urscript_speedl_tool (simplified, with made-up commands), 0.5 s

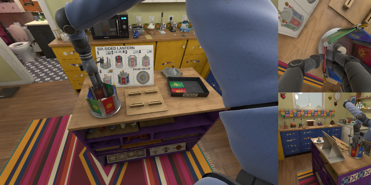R -263 430 518, 5 100 -6, 60 -8 -80, 0, tips 0 -11 176, 15 9 178, -15 10 178. Camera 554, 0 68 73, 100 0 0

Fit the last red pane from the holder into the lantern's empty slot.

speedl(in_tool([0.007, 0.008, -0.082, -0.01, 0.01, 0.04]), a=5)
rq_move(221)
set_thumb([0.000, -0.047, 0.007])
set_index([0.000, 0.043, 0.005])
set_middle([0.000, 0.039, 0.005])
